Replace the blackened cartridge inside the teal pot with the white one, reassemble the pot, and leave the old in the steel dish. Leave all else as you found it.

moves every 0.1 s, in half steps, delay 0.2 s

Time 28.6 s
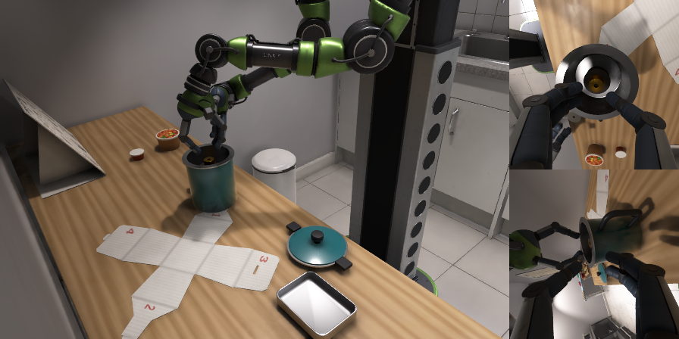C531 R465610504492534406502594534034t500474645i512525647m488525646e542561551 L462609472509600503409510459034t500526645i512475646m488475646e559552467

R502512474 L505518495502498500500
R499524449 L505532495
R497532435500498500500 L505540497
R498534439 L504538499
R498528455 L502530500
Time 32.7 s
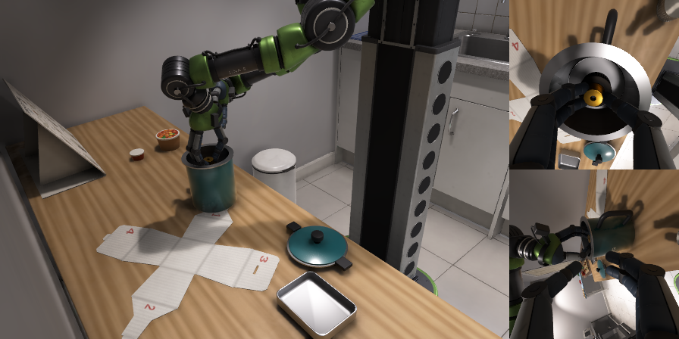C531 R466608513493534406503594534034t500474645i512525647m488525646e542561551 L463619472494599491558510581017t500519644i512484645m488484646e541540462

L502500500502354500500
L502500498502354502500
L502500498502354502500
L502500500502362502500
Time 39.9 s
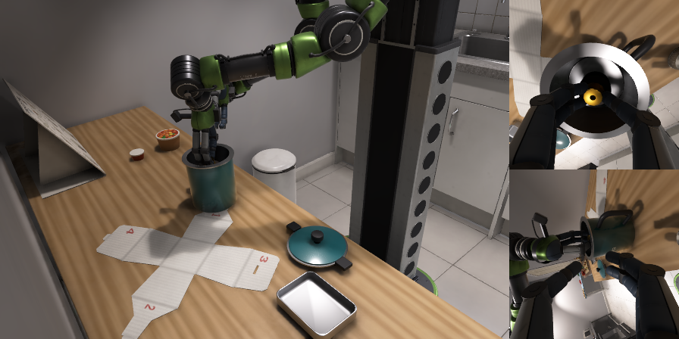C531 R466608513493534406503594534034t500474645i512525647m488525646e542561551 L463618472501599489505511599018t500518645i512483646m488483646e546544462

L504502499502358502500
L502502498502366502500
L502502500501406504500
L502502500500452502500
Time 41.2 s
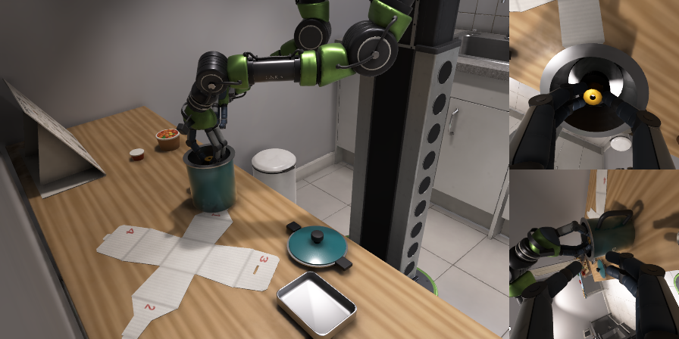C531 R466608513493534406503594534034t500474645i512525647m488525646e542561551 L463617472508600496415510552022t500520645i512481646m488481646e559552464

L504496499500596500500
L504498499500630500500i500497500m500497500
L502498500500642500500t500502500i500497500m500498500
L502498502502644500500m500498500
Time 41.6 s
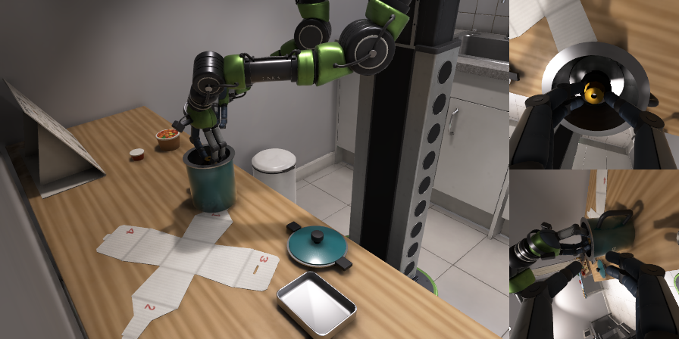C531 R466608513493534406503594534034t500474645i512525647m488525646e542561551 L463617472506599491447510584029t500524645i512478646m488477646e555550462

L502498500502644500500t500502500
L502496498502644500500
L504498499500644500500
L504496501500644500500
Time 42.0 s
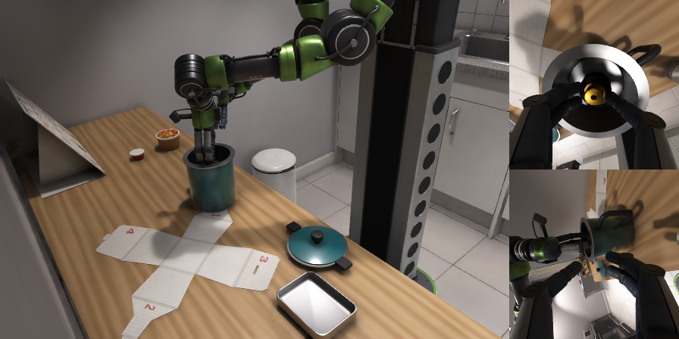C531 R466608513493534406503594534034t500474645i512525647m488525646e542561551 L463617472497599490532510594033t500526645i512475646m488475646e544543462

L504498501500644498500
L504496501500646498500
L504498499500644498500
L504498501500644500500
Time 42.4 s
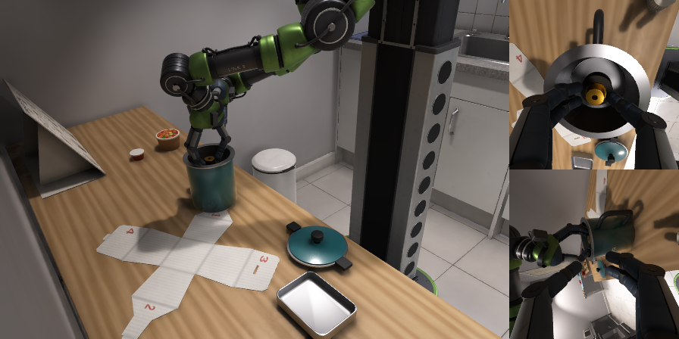C531 R466608513493534406503594534034t500474645i512525647m488525646e542561551 L463617472491599496593510535034t500526645i512475646m488475646e535535465

L504498499500644500500
L504498499498646500500
L504498499498646500500
L504498499498644500500
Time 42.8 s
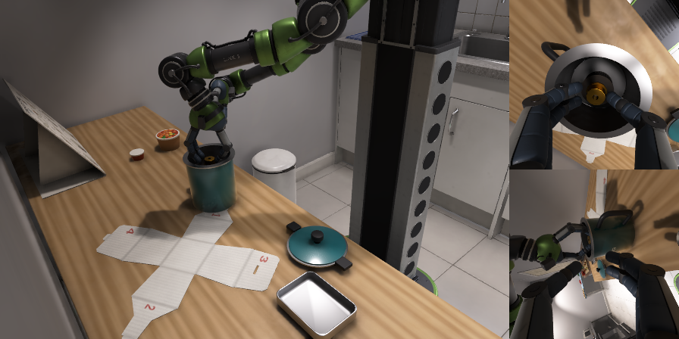C531 R466608513493534406503594534034t500474645i512525647m488525646e542561551 L463617472491599505586510450034t500526645i512475646m488475646e536535469

L502498498498644500500
L502498498498644500500
L502498498498644502500
L502498500500644502500
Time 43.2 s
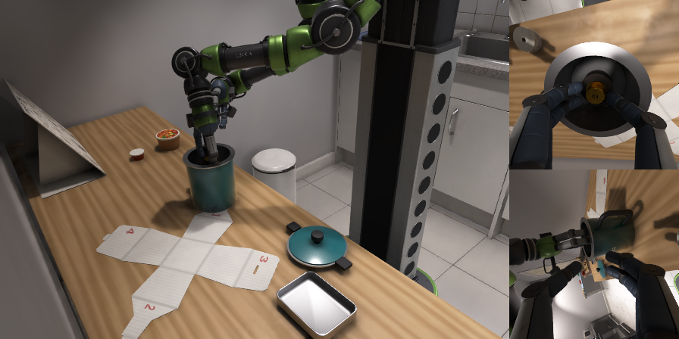C531 R466608513493534406503594534034t500474645i512525647m488525646e542561551 L463617472498599510516510402034t500526645i512475646m488475646e545543471

L504498501500644502500
L502498500500644502500
L502498498498636502500
L500498498498596502500
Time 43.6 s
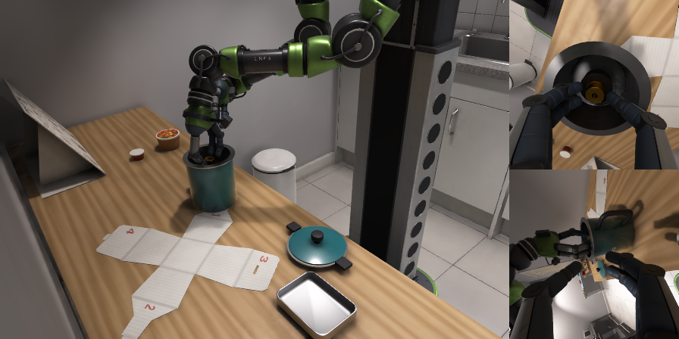C531 R466608513493534406503594534034t500474645i512525647m488525646e542561551 L463617472507599508434511426034t500526645i512475646m488475646e556550469

L500500498500548502500
hold
hold
hold
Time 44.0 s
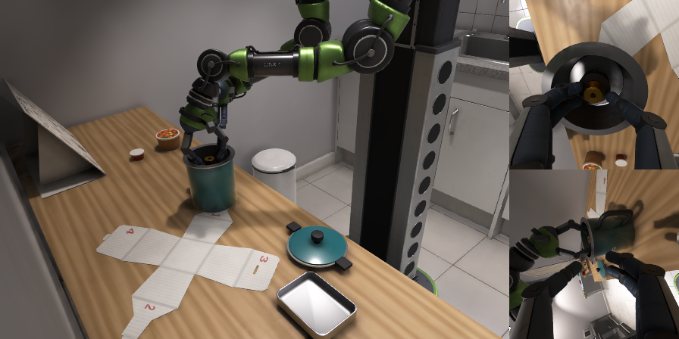C531 R466608513493534406503594534034t500474645i512525647m488525646e542561551 L462617472509600504409510459034t500526645i512475646m488475646e559552467

L506498499t500497500i500503500m500503500
L508498497t500493501i500506501m500506501
Lt500497500i500502500m500502500
L506498499t500498500i500502500m500502500
Li500505500m500505500
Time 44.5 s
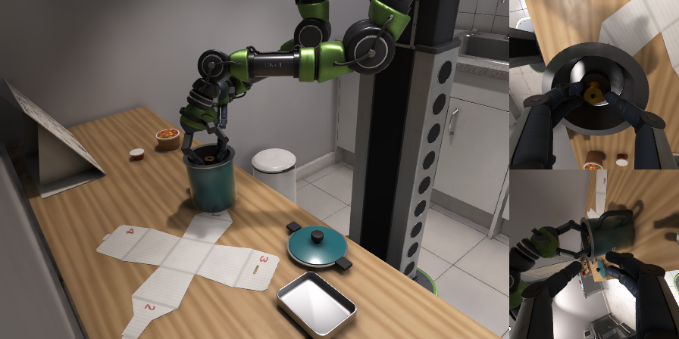C531 R466608513493534406503594534034t500474645i512525647m488525646e542561551 L463617472509600505409510459027t500522646i512478647m488478647e560552467

L504500501500498500500m500504500
L502502500500486500500m500505500
L502506498500466500500t500496499i500501499m500501499
L504506499500428500500t500491497i500504498m500504498
